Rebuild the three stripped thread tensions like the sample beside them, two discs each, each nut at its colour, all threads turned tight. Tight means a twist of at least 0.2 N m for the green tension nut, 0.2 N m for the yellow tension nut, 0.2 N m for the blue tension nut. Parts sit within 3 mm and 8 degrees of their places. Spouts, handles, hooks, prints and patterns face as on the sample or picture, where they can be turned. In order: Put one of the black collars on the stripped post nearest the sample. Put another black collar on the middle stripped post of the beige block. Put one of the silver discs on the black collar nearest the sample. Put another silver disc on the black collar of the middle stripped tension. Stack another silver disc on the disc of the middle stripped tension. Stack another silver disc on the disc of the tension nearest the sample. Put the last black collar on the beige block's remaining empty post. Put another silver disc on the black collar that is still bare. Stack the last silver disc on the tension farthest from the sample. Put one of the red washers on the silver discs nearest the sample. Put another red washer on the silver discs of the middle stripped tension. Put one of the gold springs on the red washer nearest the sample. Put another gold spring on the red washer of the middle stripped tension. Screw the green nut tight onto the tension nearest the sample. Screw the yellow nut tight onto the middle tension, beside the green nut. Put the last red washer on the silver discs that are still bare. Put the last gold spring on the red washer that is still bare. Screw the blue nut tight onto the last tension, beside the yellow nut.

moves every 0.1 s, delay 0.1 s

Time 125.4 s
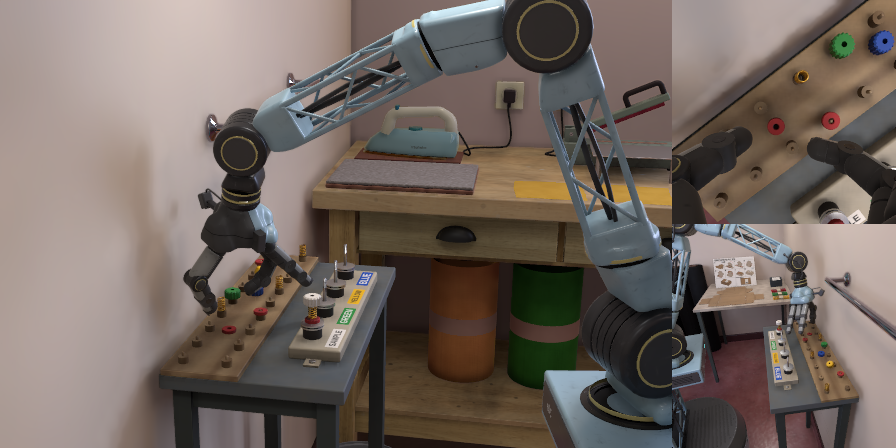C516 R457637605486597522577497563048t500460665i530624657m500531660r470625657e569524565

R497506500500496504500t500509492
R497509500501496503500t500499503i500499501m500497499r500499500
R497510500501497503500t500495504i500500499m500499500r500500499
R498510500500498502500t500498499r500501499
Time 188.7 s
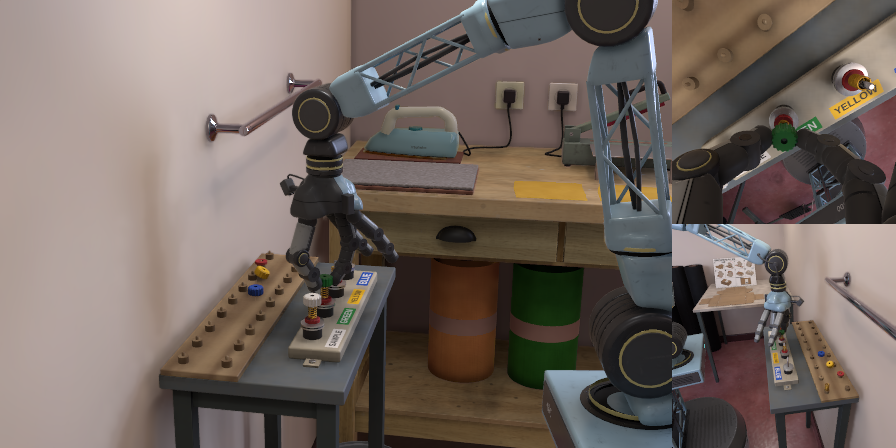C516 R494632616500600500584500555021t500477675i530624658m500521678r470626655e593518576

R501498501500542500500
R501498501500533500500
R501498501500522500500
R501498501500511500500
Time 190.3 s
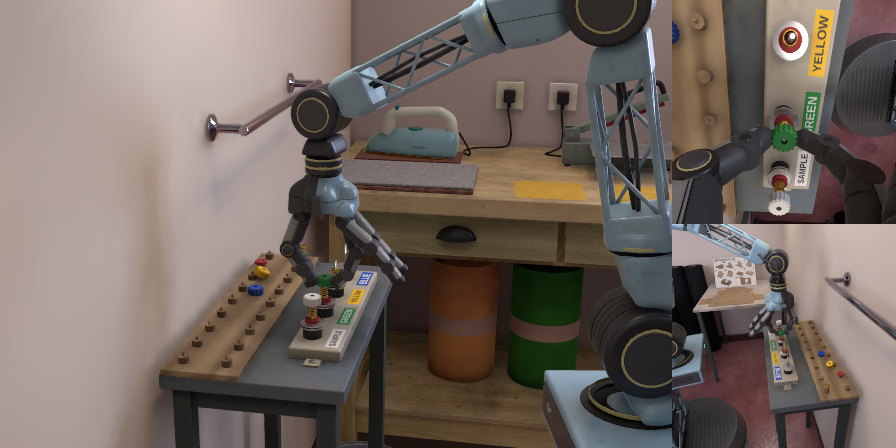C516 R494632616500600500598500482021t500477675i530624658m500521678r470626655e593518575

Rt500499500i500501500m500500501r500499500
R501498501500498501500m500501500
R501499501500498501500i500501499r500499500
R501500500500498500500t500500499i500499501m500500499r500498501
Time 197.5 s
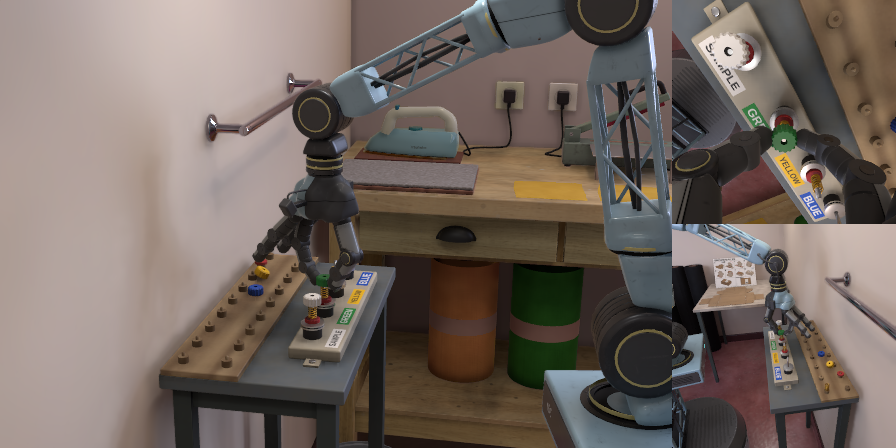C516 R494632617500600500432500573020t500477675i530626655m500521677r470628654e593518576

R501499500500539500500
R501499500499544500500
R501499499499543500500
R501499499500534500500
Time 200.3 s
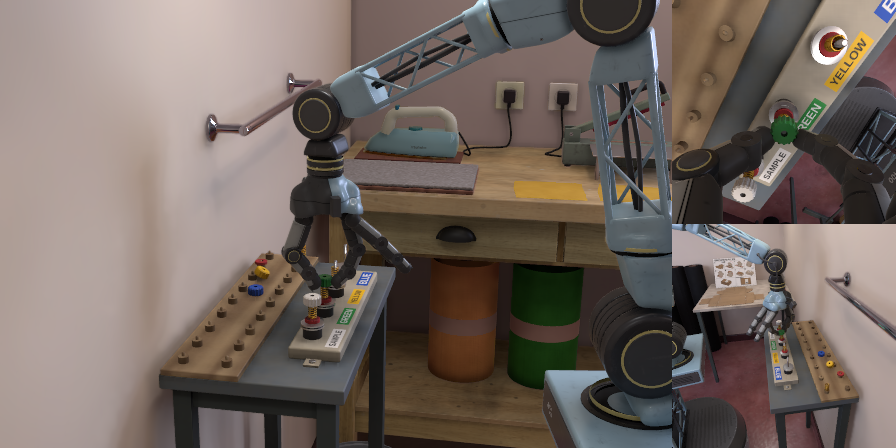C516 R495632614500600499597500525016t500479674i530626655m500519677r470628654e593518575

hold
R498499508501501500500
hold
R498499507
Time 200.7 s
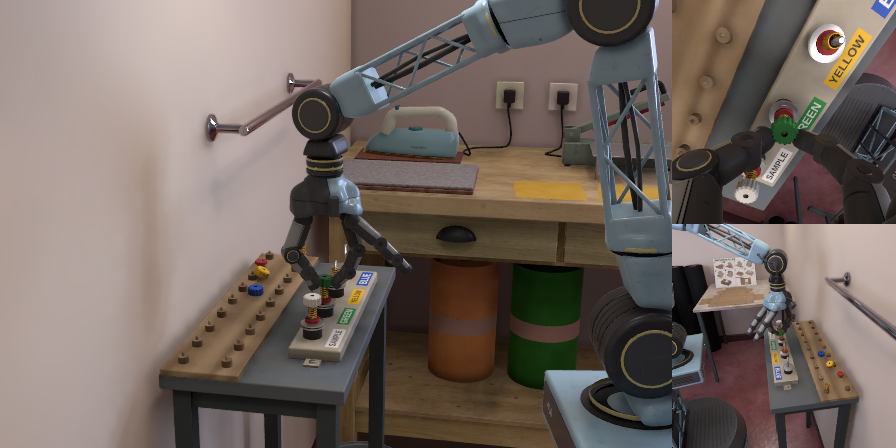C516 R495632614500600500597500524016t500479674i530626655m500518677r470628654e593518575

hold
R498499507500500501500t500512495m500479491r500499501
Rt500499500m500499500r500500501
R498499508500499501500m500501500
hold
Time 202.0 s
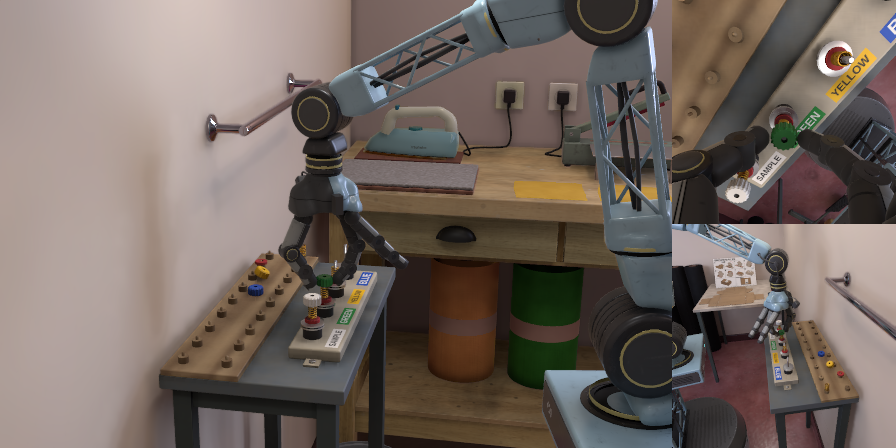C516 R494631616500600500588500548028t500473674i530626655m500524677r470625657e593518576

R501499501500458500500t500500501m500502501
R500500500500456500500r500504496
R500500500500456500500t500499501i500499501m500502501r500500499
R500500501500456500500t500498501m500502501r500499501
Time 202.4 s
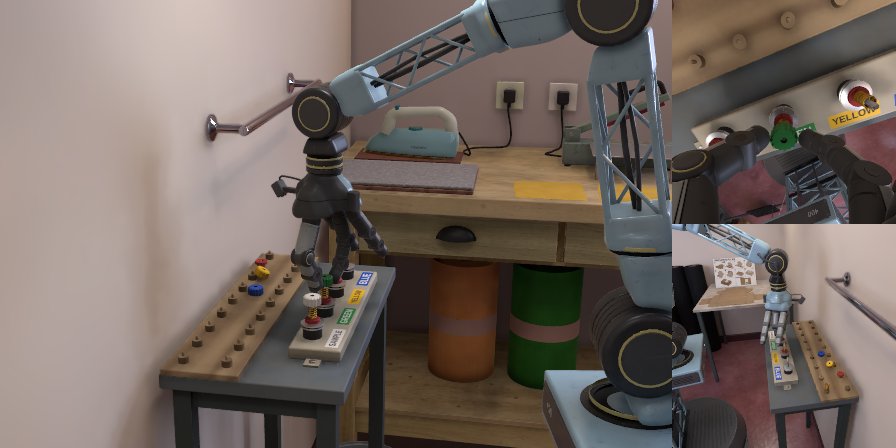C516 R495631617500600500545500589030t500473675i530626655m500526677r470626656e593518576

R500500501499457500500t500498501
R500500501499457500500i500499501
R500500500500456500500t500498500m500501500r500500499
R501500500500456501500
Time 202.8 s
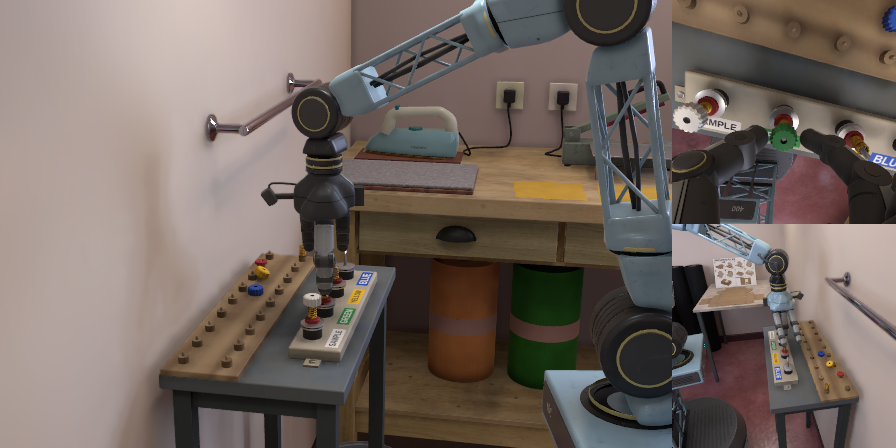C516 R494631617500600500485500599033t500471676i530625657m500527678r470625657e593518576

R500500500500457500500r500501499
R500500501500457500500r500505496
R499500501500456500500r500505496
R501500501500456500500r500502498
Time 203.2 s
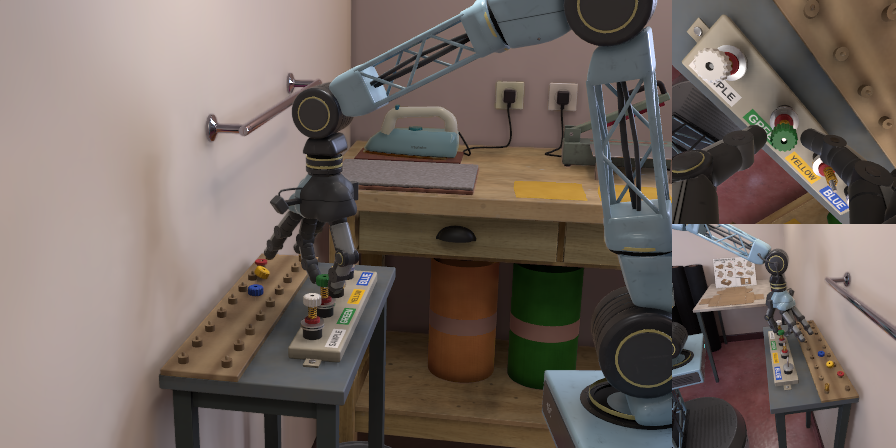C516 R494631617500600500430500572035t500470676i530625657m500528678r470625657e593518576

R500500501500456500500
R500500500500458500500
R500499500500465500500r500502498
R500500500500475500500
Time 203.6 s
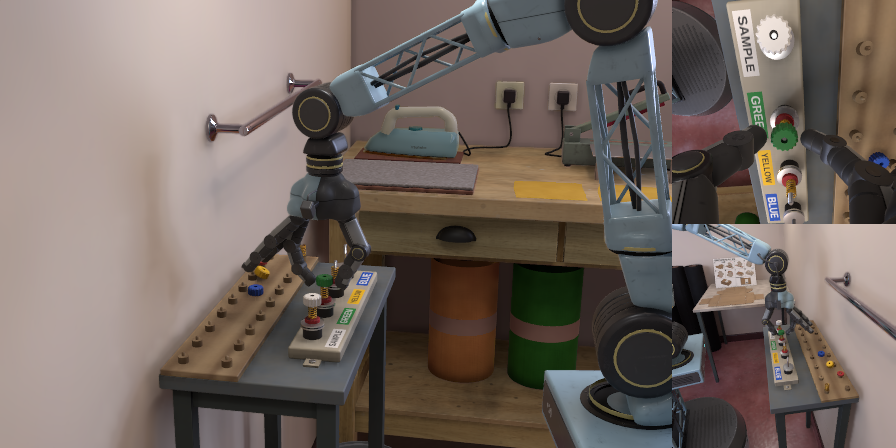C516 R495631617500600500402500522035t500470676i530625657m500528678r470623659e593518577

R500500500500486500500
hold
hold
hold
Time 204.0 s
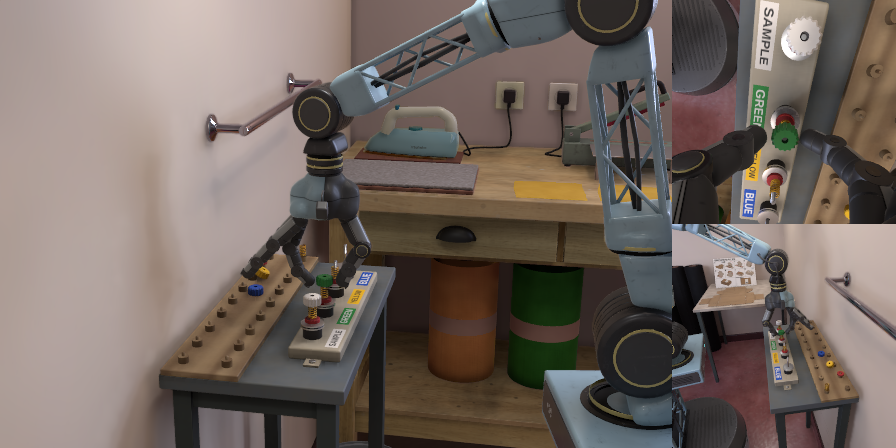C516 R495631617500600500400500510035t500470676i530625657m500528678r470623659e593518577

R499500500t500501500m500498500r500502498
Rt500504500m500495500
R499500499m500495500
R500500499500501500500t500504500m500495500
R500500500500509500500t500504500m500495500
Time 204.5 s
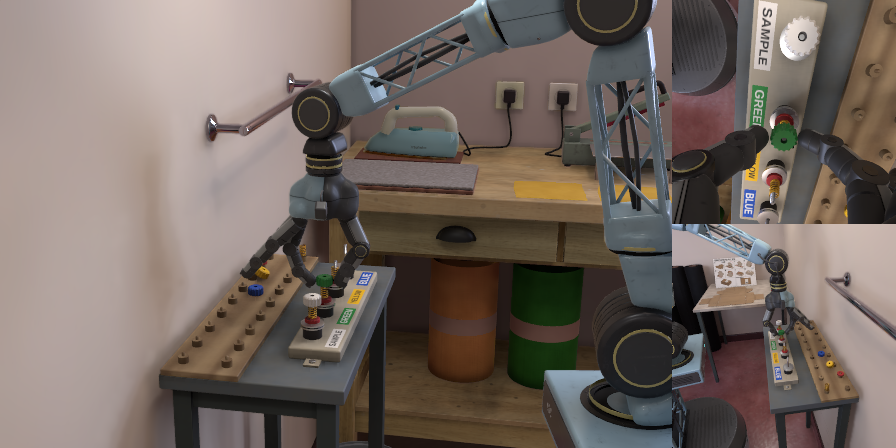C516 R494631617500600500401500510027t500473676i530625657m500523678r470622660e593518577

R500500500500519500500t500504500m500499500
R500500500500531500500t500501500m500498499
R500500500500537500500t500510496i500496503m500482493r500501499
R500500500500533500500t500521491i500493506m500466484r500497502
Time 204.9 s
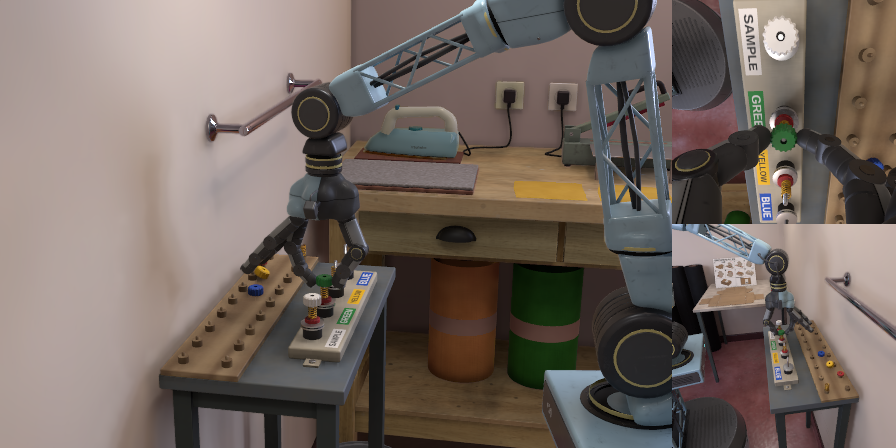C516 R494631617500600500408500540025t500475676i530625657m500523678r470622660e593518577

R500500500500523500500t500528487i500492506m500457476r500494505
R500499500500512500500i500492506m500459477r500493506
R501499500t500527488i500492506m500459478r500495504
Ri500492505r500495503
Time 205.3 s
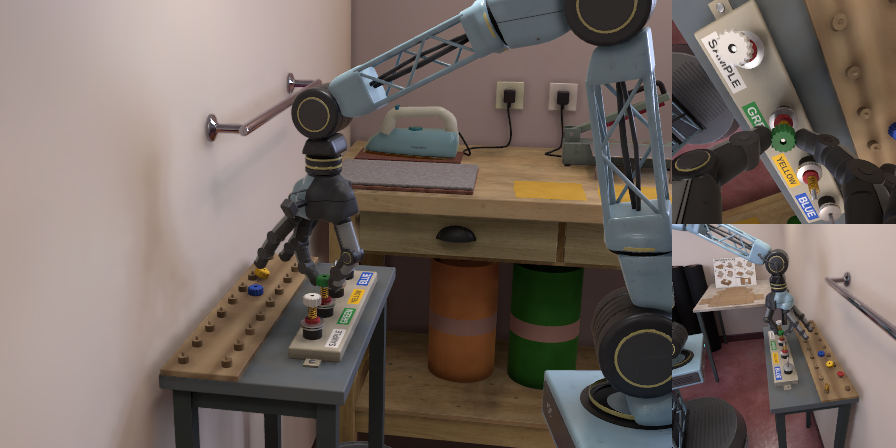C516 R494632617500600500423500564020t500476675i530615664m500520677r470613667e593518577

Ri500492505r500496503
Ri500492505
R500499500500504500500i500492505r500501499
R500499500500512500500i500492505
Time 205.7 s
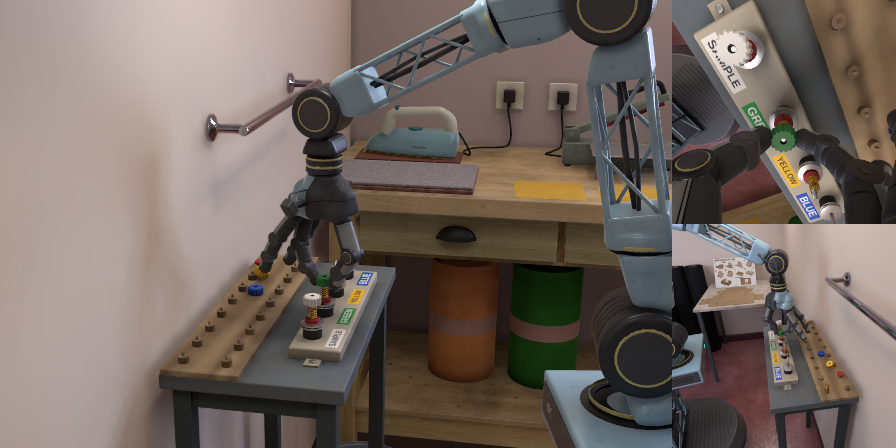C516 R494632617499600500423500564020t500476675i530605671m500520677r470608671e593518577

R500499500500521500500i500491504
R501499500500530500500
R501499500500531500500
R501499500500525500500
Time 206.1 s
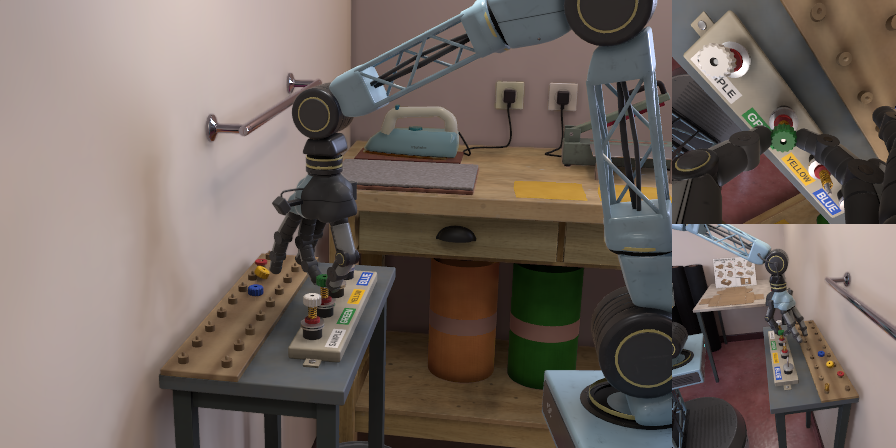C516 R494631617499600500447499585021t500476675i530595676m500520677r470603673e593518576

R501499500499516500500
R499499499
hold
R498499498500500500500
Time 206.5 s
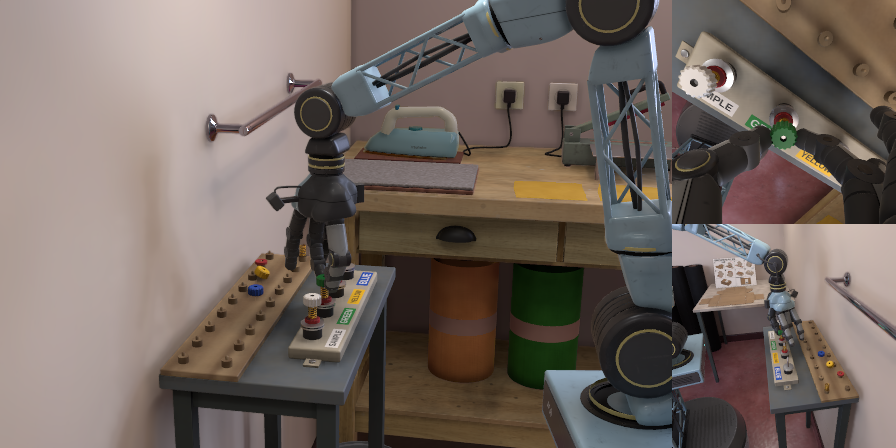C516 R495631617499600500464500593020t500476675i530595676m500520677r470603673e594518576

hold
Ri500508497r500507496
Ri500517491
Ri500517490r500506496
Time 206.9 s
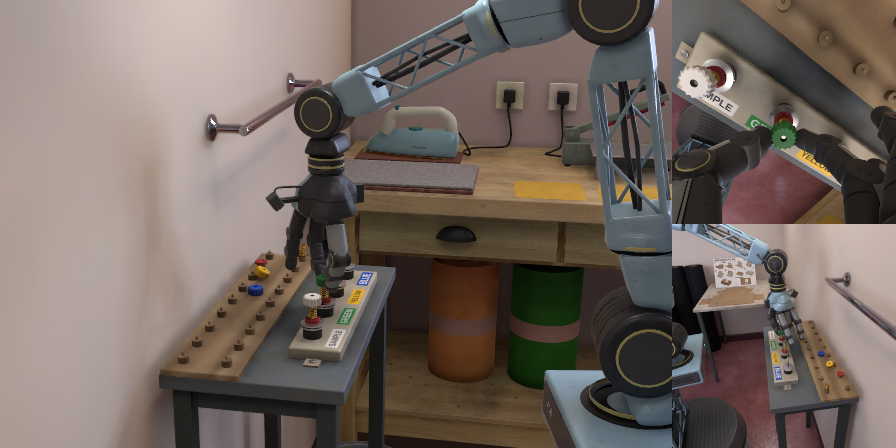C516 R495631617499600500464500593020t500477675i530600674m500520677r470606671e594518576

Ri500516489r500509494
Ri500515489r500509493
Rr500507494
Ri500508493r500506495
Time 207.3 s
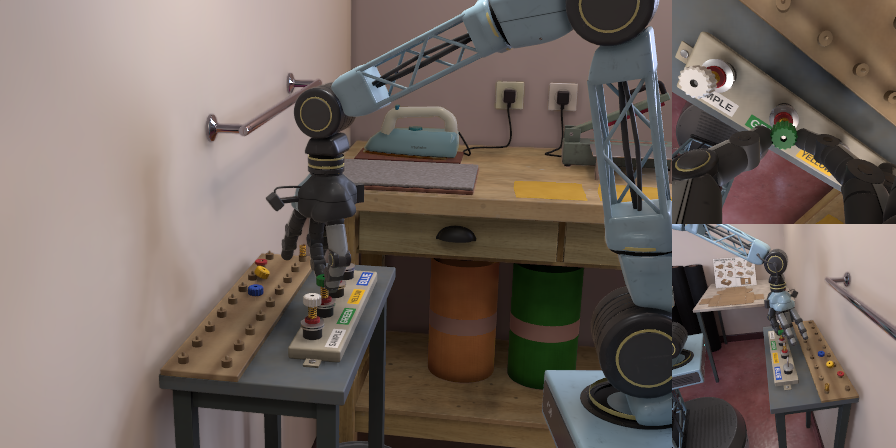C516 R495631617499600500464500593020t500477675i530621660m500520677r470614666e594518576

hold
hold
hold
R497499498500512500500
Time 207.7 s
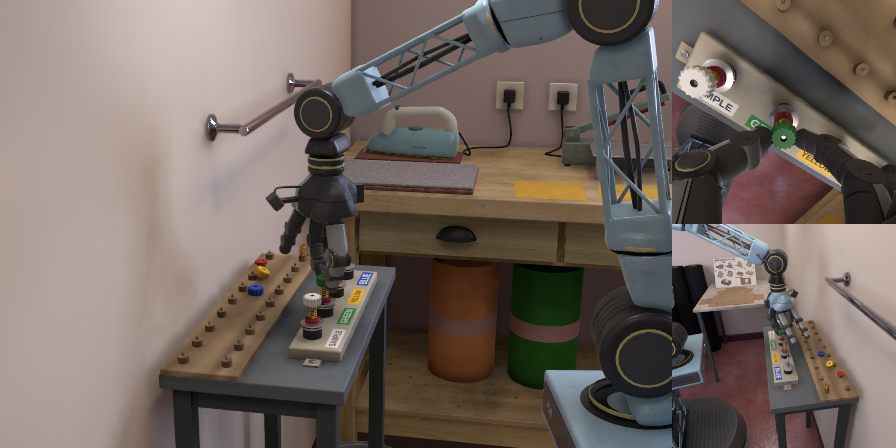C516 R495631617499600500464500593020t500477675i530626655m500520677r470616664e594518576

R497499498500524500500
R497499498500535500500
R496500499500541500500
R498500499499544500500
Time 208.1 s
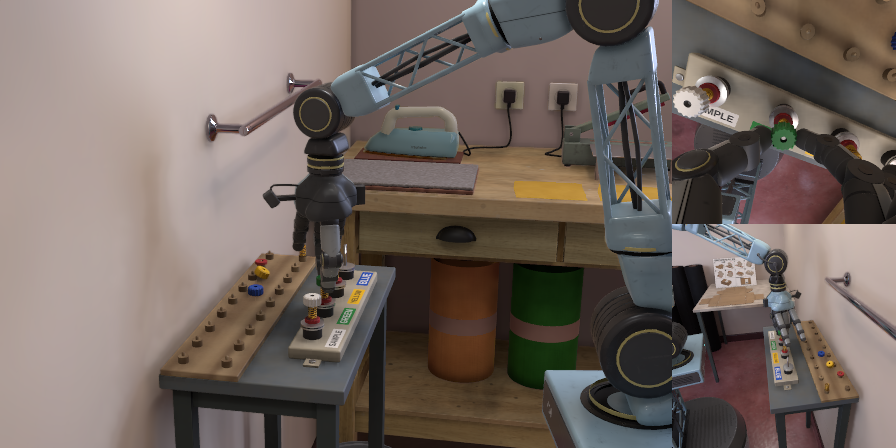C516 R494631617500600500498500600021t500476675i530626655m500520677r470617664e593518576

R499500499499545500500
R502500499500545500500
R502500499500543500500
R500500499500539500500
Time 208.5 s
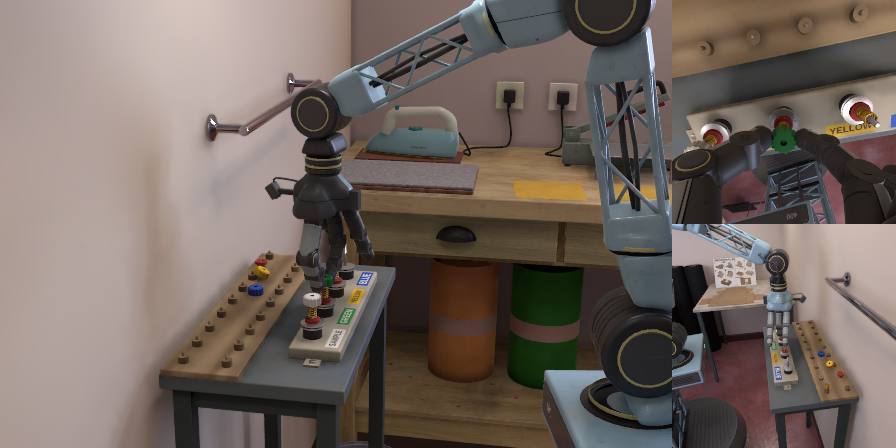C516 R494631617499600500556500583021t500477675i530626655m500521678r470617664e593518576

R501500499499529499500
hold
R501500498500504500500
hold
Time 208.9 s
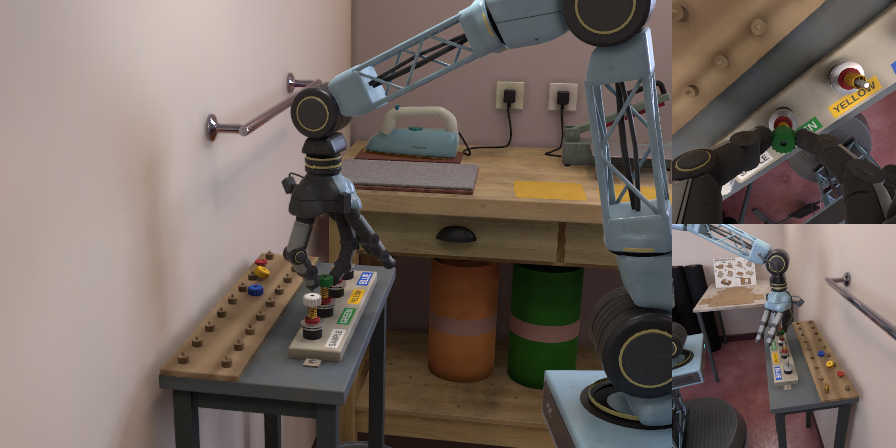C516 R494631617500600500580500560020t500477675i530626655m500520678r470617664e593518576

hold
R501500499499503500500
R501500498499506500500
R501500498500507500500
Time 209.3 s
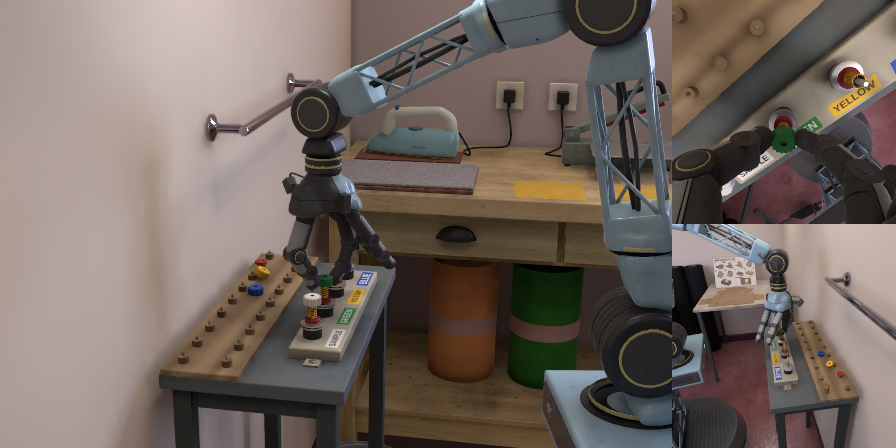C516 R494631617500600500581500558020t500477675i530626655m500520678r470617664e593518576

R501500499500506500500
R500500499500505500500
R500500499499504500500
hold
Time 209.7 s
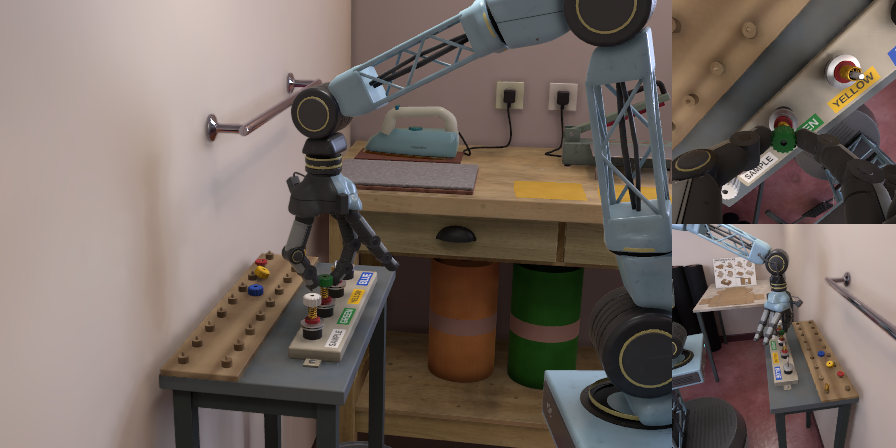C516 R494631617500600500586500552021t500477675i530626655m500521678r470617664e593518576

hold
R501500499500500500500t500520492m500468485r500505496
R500500499500499500500t500507498m500488496r500502499
Rt500499500m500500501r500499500
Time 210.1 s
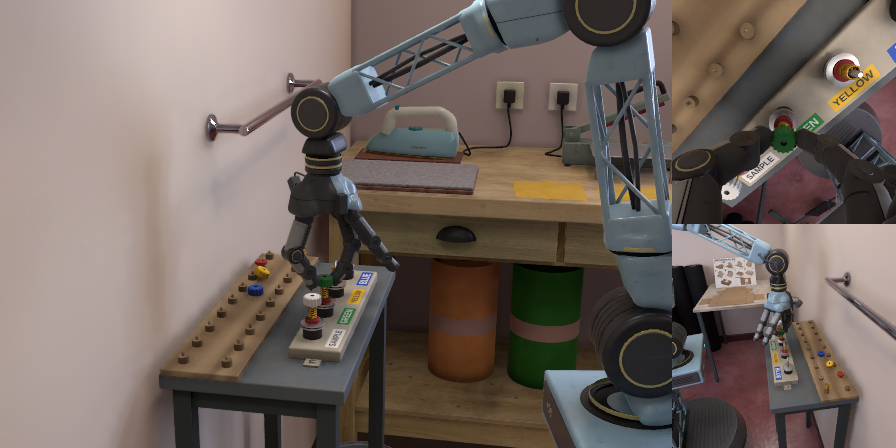C516 R494631617500600500586500551021t500476675i530626655m500521678r470619662e593518576

R500500499500499500500m500501500
R500500499500499500500t500499500
R500500499500498500500m500500499
Rt500497499m500501499r500501500
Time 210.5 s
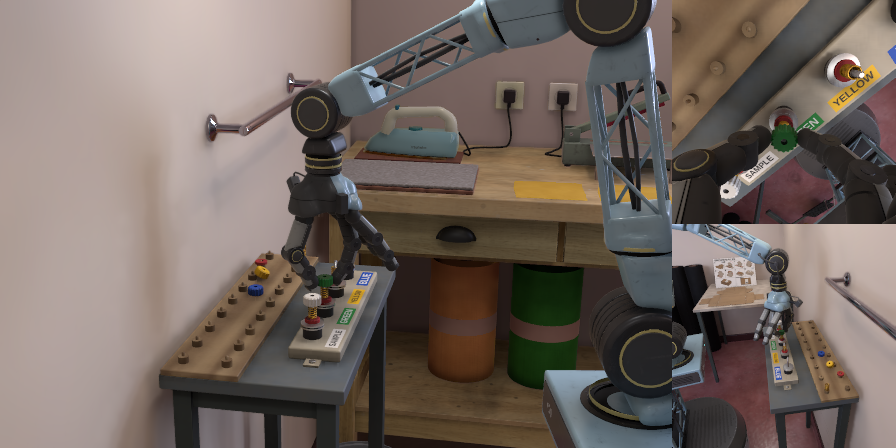C516 R494631617500600500585500553026t500475675i530626655m500524679r470616663e593518576

R501498500500498500500t500492500i500500501m500507499r500503498
R501492501t500489500i500499501m500512499r500505496
R501486502500496501500t500491501m500510500r500504496
R503484505499486502500t500495501i500499501m500505501r500505496
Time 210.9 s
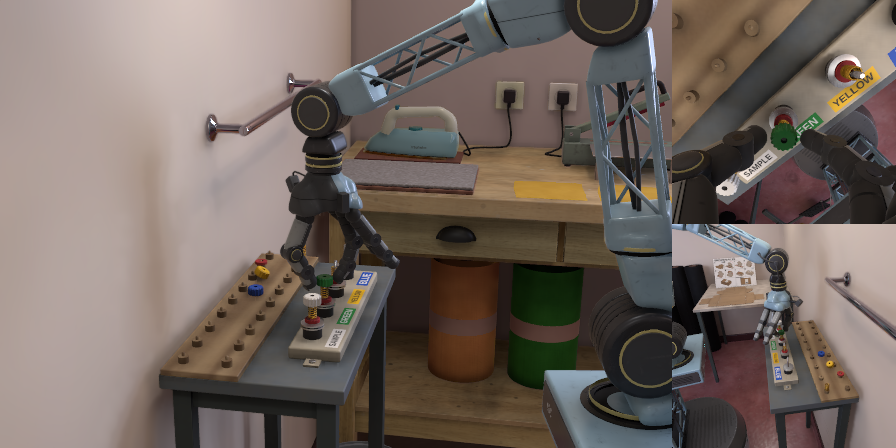C516 R494629617500600500584500555042t500467675i530626656m500532677r470618663e594518576

R505486509499475503500r500505496
R506490512500467503500r500505496
R505493513501464503500m500499500r500504496
R504496514501464504500
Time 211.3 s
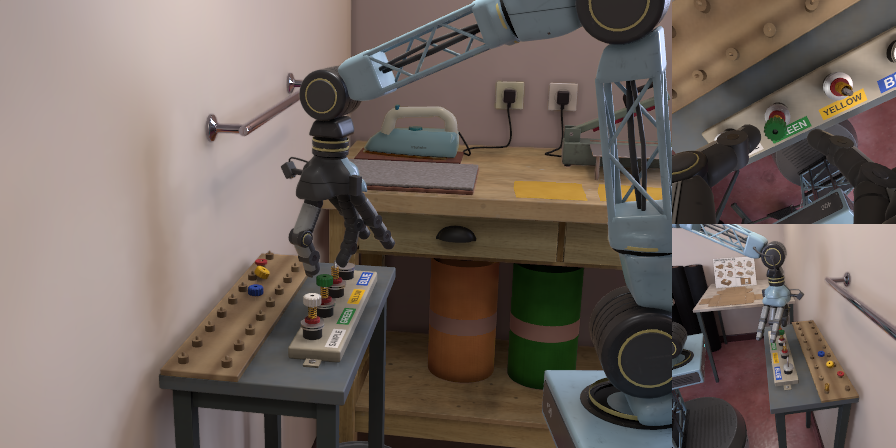C516 R496624621496600499558503581048t500464676i530625656m500535678r470623659e598517576

R502497515501464504500r500503497
R502497515501463504500r500505496
R500498514502463504500
R500499515503464504500r500502498
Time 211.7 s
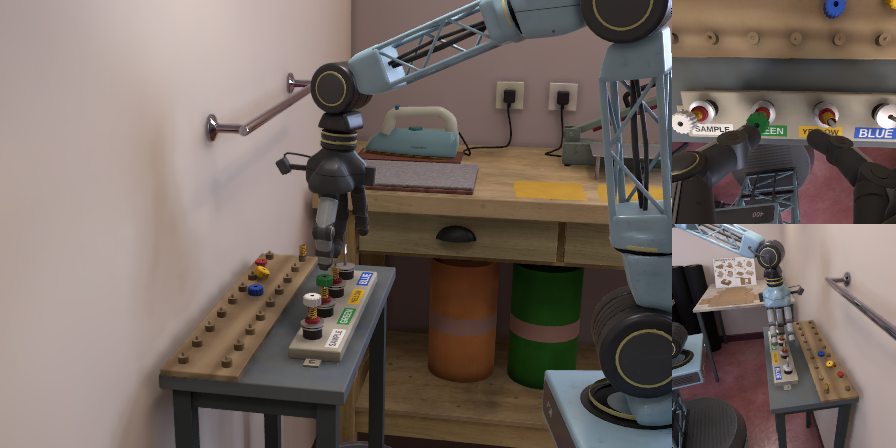C516 R497623626491600497510503599048t500463676i530625656m500534678r470624658e599517577

R498499516503464505500
R497500515503464505500
R497500516504464505500
R495501516505464505500
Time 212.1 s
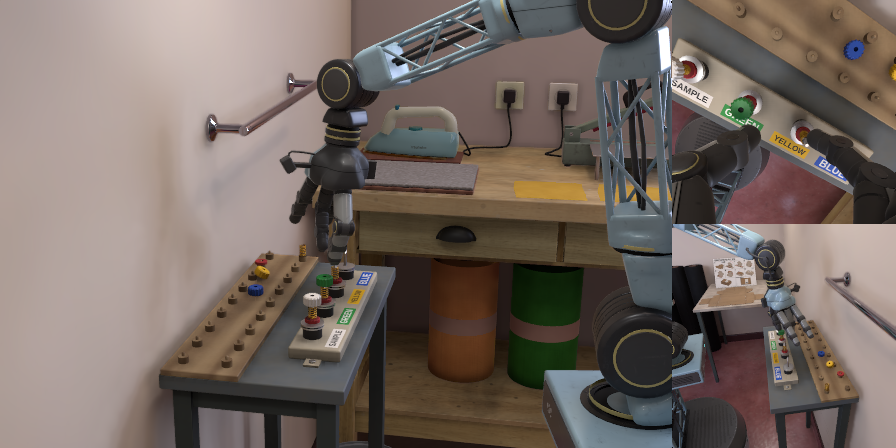C516 R496623633486599496460498592048t500463676i530625656m500534678r470625657e598517578

R494501516505464505500
R493502516506464505500
R492501516506464505500
R492502516506464505500
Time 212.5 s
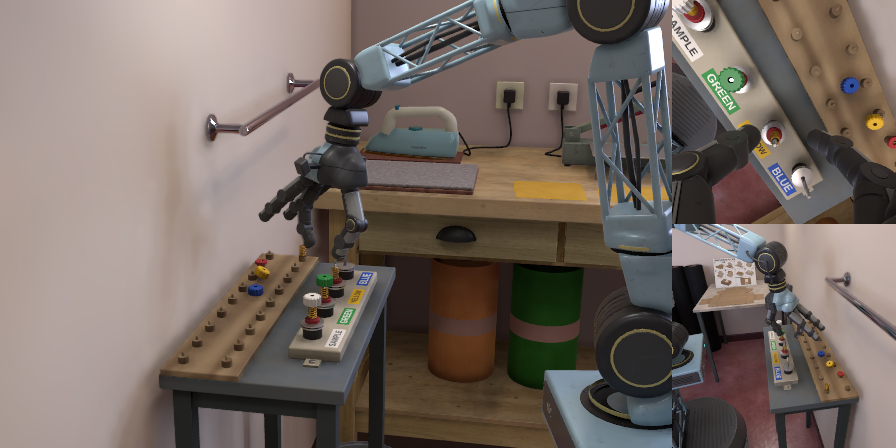C516 R493623639481598496421488560048t500463676i530625656m500534678r470625657e595518580

R491503517506464505500
R490503517507464506500
R488502517508464506500
R488504517508465506500
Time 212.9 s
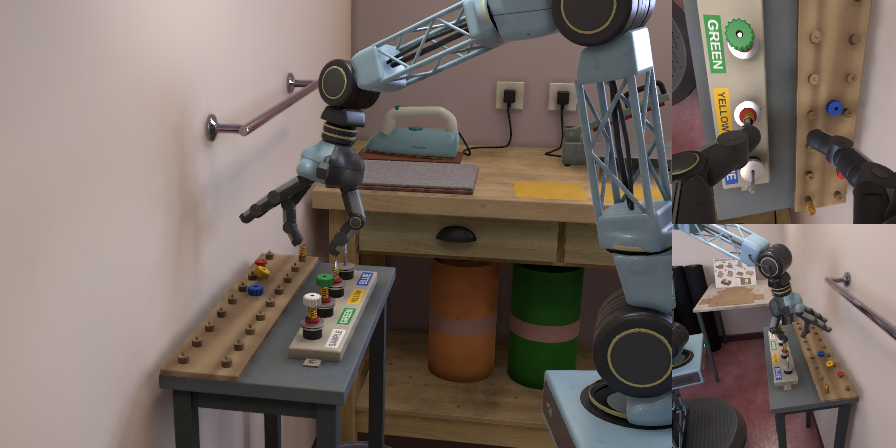C516 R489624646477597494403478512048t500463676i530625656m500534678r470625657e590519583

R487504517508465506500
R486504518509465506500
R485505518510465506500e484505508
R484506517510465506500
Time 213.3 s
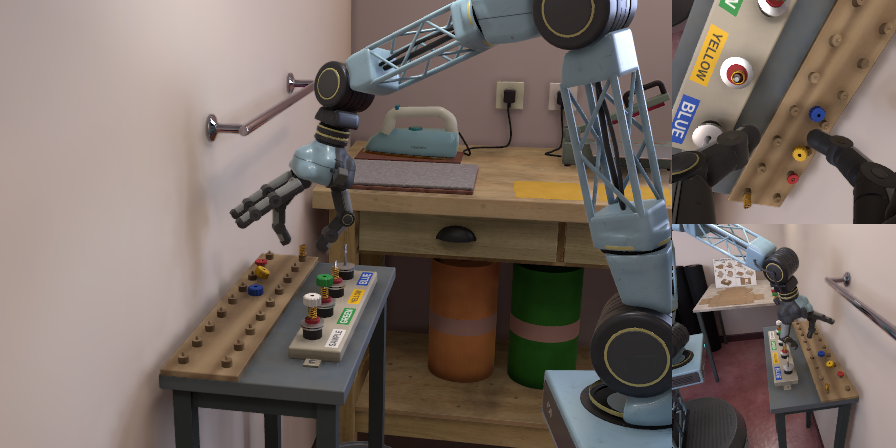C516 R484626653472596493412472462048t500463676i530625656m500534678r470625657e584521587

R483506517510465507500
R482507518510465507500
R481508519511466507500
R480510518511467506500e481508514
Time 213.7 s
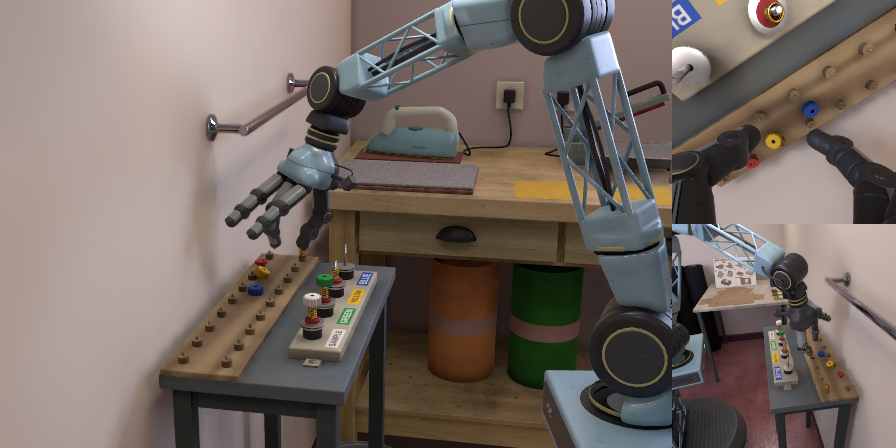C516 R477628660468594492444474422048t500463676i530625656m500534678r470625657e577523593

R480511518512467507500e479509512
R480514516511470506500e478510511
R482517515510474506500e479510511
R487516510507483504500e484508508
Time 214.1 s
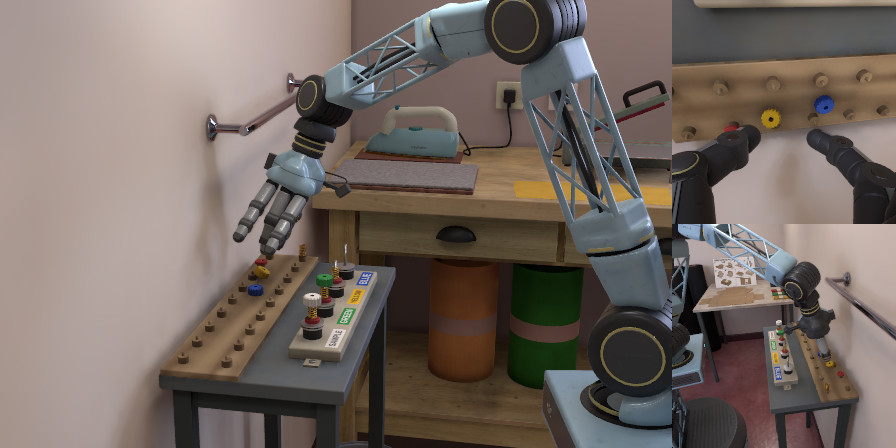C516 R468633667464593491485485402048t500463676i530625656m500534678r470625657e568527598

R493514504504491502500e491505505
R499508501e497502502
hold
R501500500
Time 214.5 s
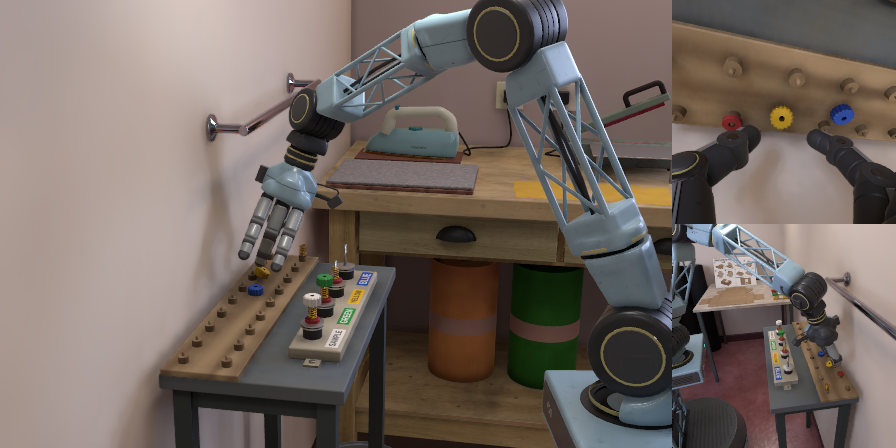C516 R466638669463592491498490401048t500463676i530625656m500534678r470625657e566529599

hold
hold
R499506500500498500500t500504500m500496500
R498512499501495499500t500505500m500494500
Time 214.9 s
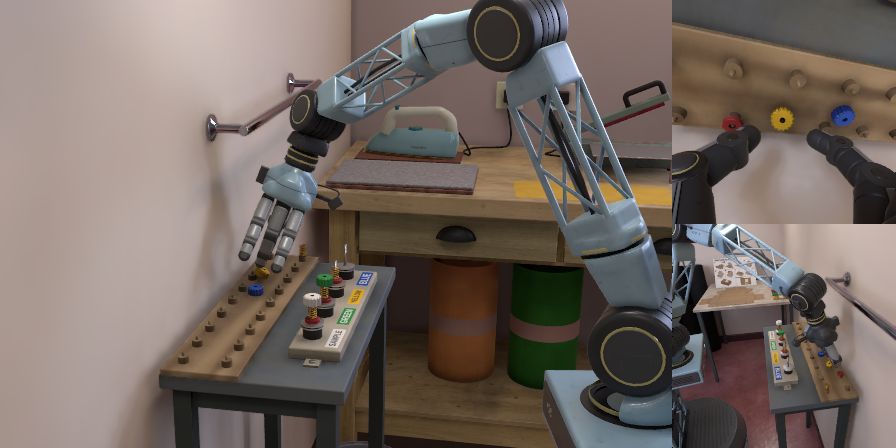C516 R466638669462592491498490401048t500464676i530625656m500534678r470625657e565529599

R498516499501495499500t500505500
R499514499501496499500t500505500m500494500
R500510500t500505500m500494500
R499506500t500505500m500494500
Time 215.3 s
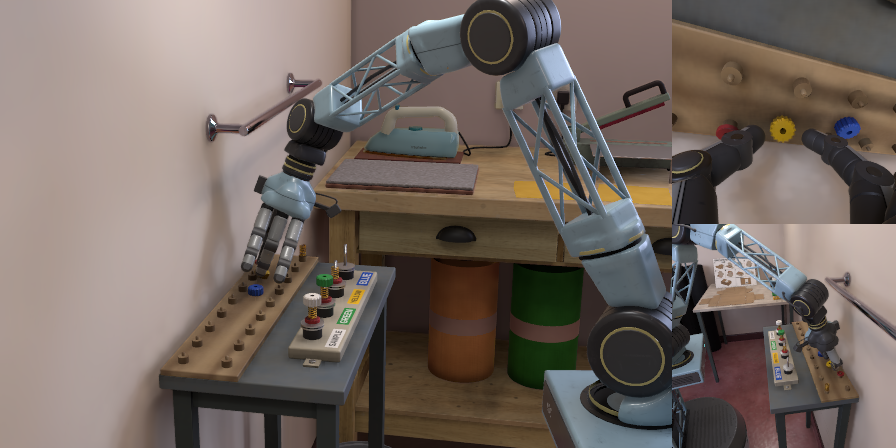C516 R465644669464593490504491400034t500469676i530625656m500527678r470625657e563531601

R500502499t500505500m500494500
Rt500505500m500494500
Rt500505500m500494500
Rt500502499i500499501m500496498
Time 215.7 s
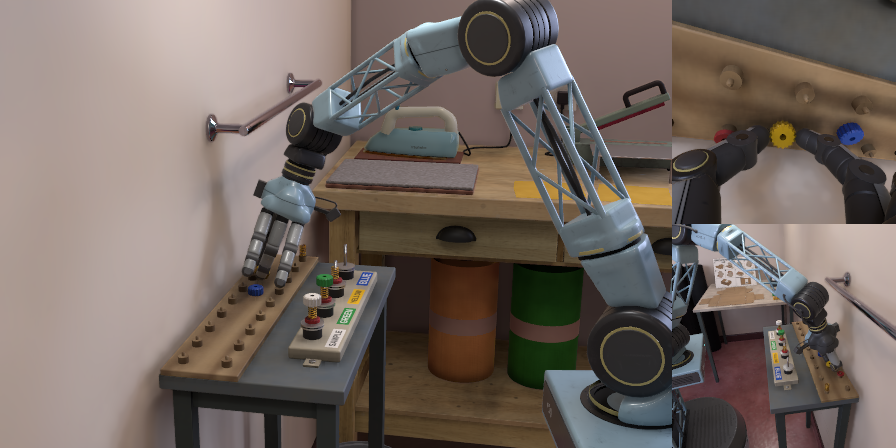C516 R465645669464593490504491400025t500474676i530625656m500522679r470625657e563531601

Rt500505498i500494505m500490496r500495504
Rt500509497i500493506m500485494r500493506
Rt500510497i500492506r500493506
R500498500i500492506m500486495r500492506
